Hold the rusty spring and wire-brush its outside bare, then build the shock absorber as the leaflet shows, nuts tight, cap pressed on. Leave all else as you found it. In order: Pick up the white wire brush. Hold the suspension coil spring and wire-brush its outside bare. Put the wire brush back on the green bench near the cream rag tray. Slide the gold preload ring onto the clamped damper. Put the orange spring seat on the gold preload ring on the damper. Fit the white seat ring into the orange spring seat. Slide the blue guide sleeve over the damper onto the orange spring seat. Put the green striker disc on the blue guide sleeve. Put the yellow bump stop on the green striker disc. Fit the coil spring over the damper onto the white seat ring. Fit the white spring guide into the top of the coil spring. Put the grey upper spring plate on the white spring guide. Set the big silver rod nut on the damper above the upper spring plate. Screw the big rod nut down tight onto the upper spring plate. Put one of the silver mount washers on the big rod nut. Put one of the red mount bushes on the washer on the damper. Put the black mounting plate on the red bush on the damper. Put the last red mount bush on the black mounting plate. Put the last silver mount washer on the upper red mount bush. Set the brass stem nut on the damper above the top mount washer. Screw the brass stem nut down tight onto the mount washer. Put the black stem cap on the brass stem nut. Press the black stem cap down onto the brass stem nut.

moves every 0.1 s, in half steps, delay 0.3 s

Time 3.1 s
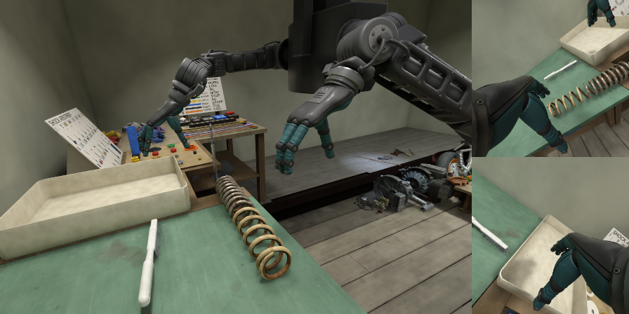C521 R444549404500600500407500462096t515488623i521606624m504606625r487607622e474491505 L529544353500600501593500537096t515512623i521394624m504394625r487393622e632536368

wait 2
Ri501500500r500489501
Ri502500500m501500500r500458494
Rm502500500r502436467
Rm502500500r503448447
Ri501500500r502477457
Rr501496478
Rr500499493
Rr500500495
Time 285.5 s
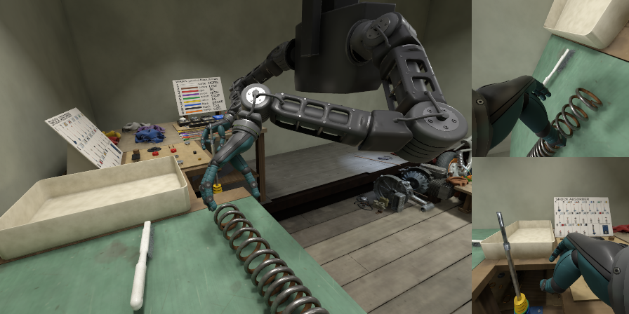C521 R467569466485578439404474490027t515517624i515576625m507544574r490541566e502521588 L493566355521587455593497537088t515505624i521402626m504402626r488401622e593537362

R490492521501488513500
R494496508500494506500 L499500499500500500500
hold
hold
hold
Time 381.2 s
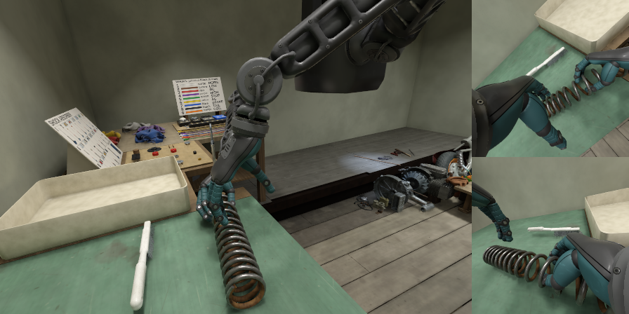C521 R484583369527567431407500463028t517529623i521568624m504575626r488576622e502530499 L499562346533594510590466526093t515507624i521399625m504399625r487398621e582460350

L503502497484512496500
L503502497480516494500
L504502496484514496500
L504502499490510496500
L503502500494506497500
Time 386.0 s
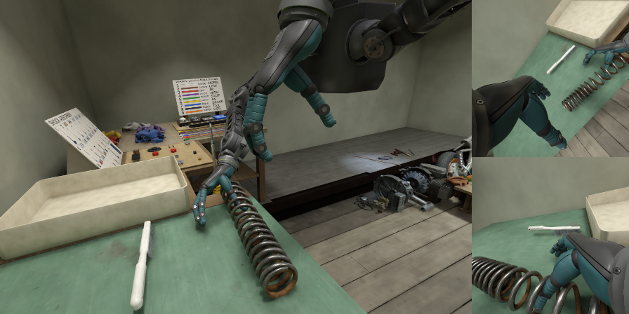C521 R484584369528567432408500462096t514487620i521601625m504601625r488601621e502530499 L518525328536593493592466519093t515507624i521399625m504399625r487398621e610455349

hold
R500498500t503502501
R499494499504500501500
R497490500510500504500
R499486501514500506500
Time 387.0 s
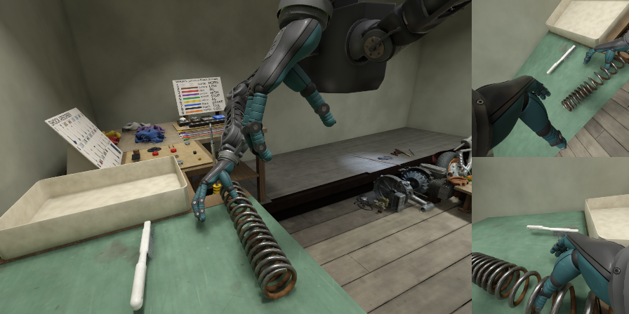C521 R484581371525575439408500462096t514488621i521601625m504601625r488601621e500526499 L518525328536593493592466519093t515507624i521399625m504399625r487398621e610455349

R491478523501500499500t499503502
R491476523t499503503
R491474520
R493474518t499502500
R493472515
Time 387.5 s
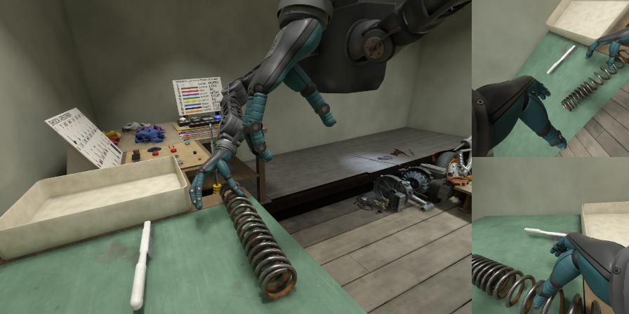C521 R482575376524577441408500462094t516492624i521601625m504601625r488601621e494523504 L518525328536593494592466519093t515507624i521399625m504399625r487398621e610455349

R494466511e483480514
R497456506e483474508
R499456504e486478508
R500464503e490482504
R501476501
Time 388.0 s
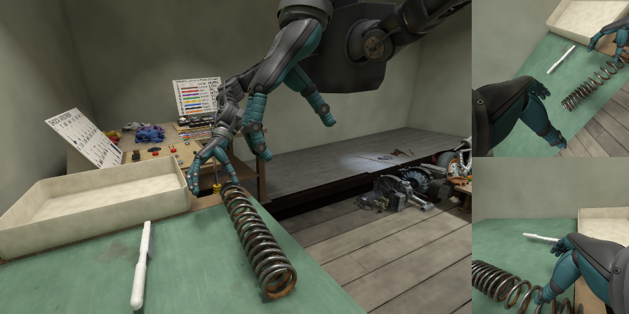C521 R480566380524577441408500462092t515494624i521601625m504601625r488601621e490518509 L518525328536593494592466519093t515507624i521399625m504399625r487398621e610455349

hold
hold
hold
R500500500
hold
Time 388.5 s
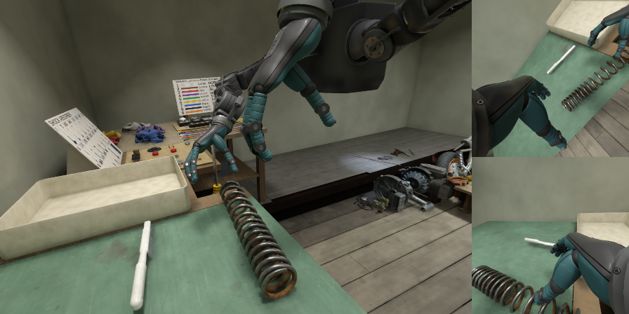C521 R480560380524577441408500462092t515494624i521601625m504601625r488601621e488516509 L518525328536593493592466519093t515507624i521399625m504399625r487398621e610455349

L503502497
L510504493497500500500
L521508485494498497500
L534512478493498496500
L541516474490500496500e537536492
L548524472487500496500e545554489
L550530474487498496500e547562491
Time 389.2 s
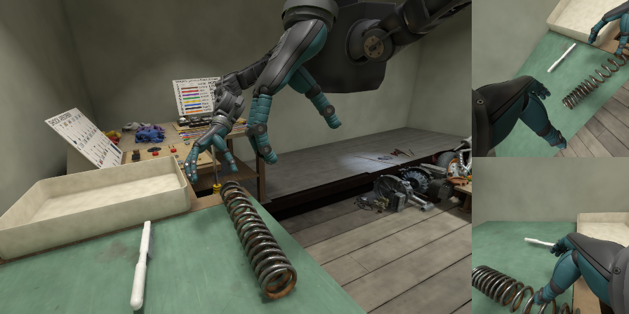C521 R480560380524577441408500462092t515494624i521601625m504601625r488601621e488516509 L521526326537592491591465521093t515507624i521399625m504399625r487398621e614457348

L545534478484500496500e544566493
L536536485483502497500e540578495
L523536495482502498500e530588496
Re500500500 L507534504480504500500e516594499
Re500498500 L491530514479504501500e503598500
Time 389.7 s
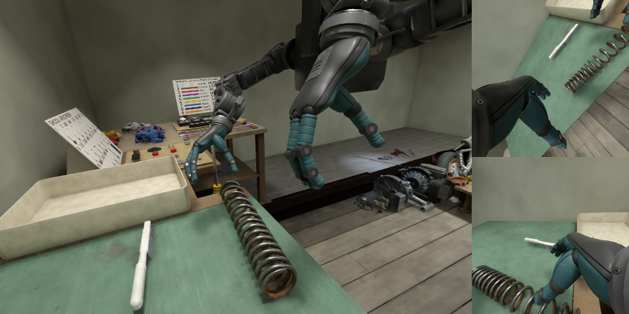C521 R480560380525577441408500462092t515494624i521601625m504601625r488601621e488516509 L532532319540590482590465525093t515507624i521399625m504399625r487398621e623470346

L476520524477504505500e490600504
L460506534477506511500e479596507
L451498539479506512500e467590510
L446486542480504514500e457580511
L443474545480504517500e450568512
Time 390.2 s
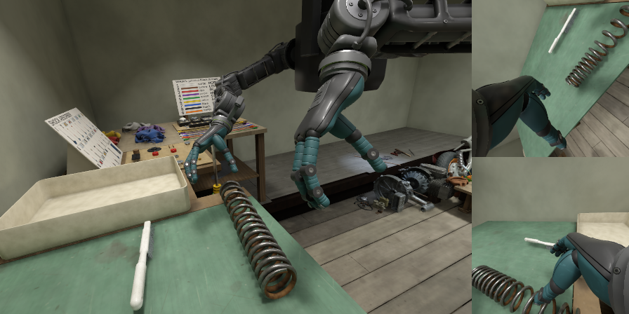C521 R480560380524577441408500462092t515494624i521601625m504601625r488601621e488516509 L531540321536585462592473528093t515507624i521399625m504399625r487398621e625501347

L449470545481504515500e453556512
L457468542484502515500e453546512
L464470535487502513500e462534509
L473476527490502510500e470524507
L483482517496500507500e480514505
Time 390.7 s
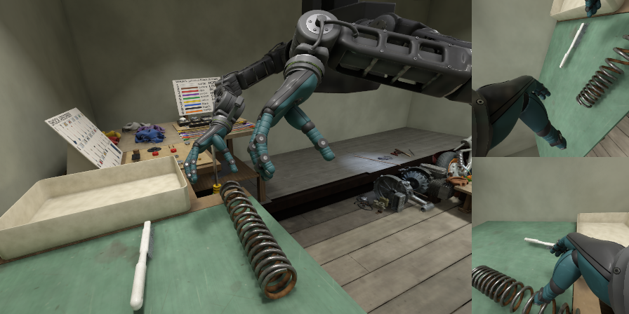C521 R480560380524577441408500462092t515494624i521601625m504601625r488601621e488516509 L516535333523581446596492527093t515507624i521399625m504399625r487398621e613519350

L494492508
L499498501
hold
hold
R497498500 L499502501t500499500i500501500m500501500r500502500
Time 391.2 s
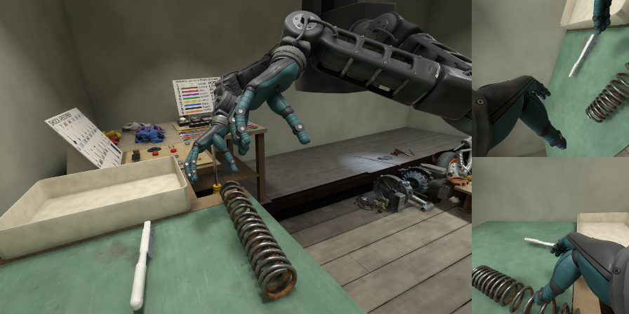C521 R480560380524577441408500462092t515494624i521601625m504601625r488601621e488516509 L511530338517579441596500527093t515507624i521399625m504399625r487398621e608522351

R490492507 L497508508t500495501i500502501r500503500
R479482515500500503500 L493516518t500486502i500507501m500504500
R459466529499500507500 L485532537499502501500t500495501i500502500m500501500
R442450540498500510500 L478548552t500489501i500506500m500504500
R427442554500502511500 L472562566500500500500t500507499i500497499m499500500
R423442567500502511500e471464565 L467570575
